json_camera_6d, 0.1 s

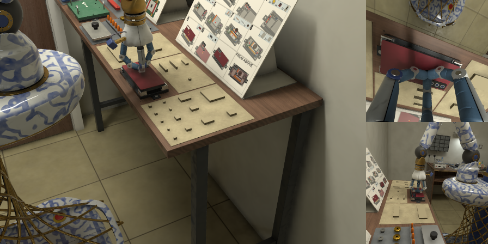R -127 -155 1219, 2 81 59, -29 -56 78, 0, tips 0 -7 132, 7 4 133, -7 4 133. Base. Camera 1436, -2 -80 -60
{"arm": {"position": [-0.127, -0.155, 1.219], "rotation": [-0.956, 0.191, -0.222, -0.292, -0.560, 0.775], "gripper": 0.000, "thumb": [0.000, -0.007, 0.132], "index": [0.007, 0.004, 0.133], "middle": [-0.007, 0.004, 0.133]}, "base": [0.000, 0.000, 0.000]}

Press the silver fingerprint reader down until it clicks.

{"arm": {"position": [-0.127, -0.152, 1.221], "rotation": [-0.956, 0.191, -0.222, -0.292, -0.560, 0.775], "gripper": 0.000, "thumb": [0.000, -0.004, 0.131], "index": [0.003, 0.002, 0.130], "middle": [-0.003, 0.001, 0.130]}, "base": [0.000, 0.000, 0.000]}
